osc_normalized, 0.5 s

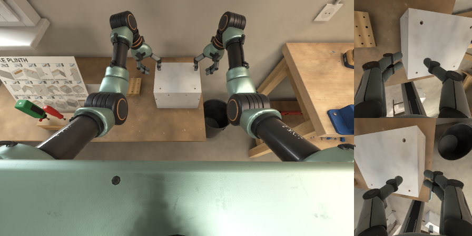R 641 -120 216, 1 29 -96, 1 -96 -29, 44, tips 0 -31 145, 12 30 147, -12 30 147. L 640 125 216, 1 -30 -96, 0 -96 30, 44, tips 0 31 146, 12 -30 147, -12 -30 147. Base. Camera 117 1 773, 42 0 -91, 1 -100 0

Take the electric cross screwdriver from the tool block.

[0.001, 0.000, 0.002, 0.000, 0.000, 0.000, 0.30, 0.000, 0.000, 0.000, 0.000, 0.000, 0.000, 0.000, 0.000, 0.000, 0.020, 0.105, 0.044, 0.001, -0.027, -0.069, 0.11, 0.000, 0.039, -0.002, 0.000, -0.042, 0.000, 0.000, -0.046, 0.003, 0.000, 0.000, 0.000]
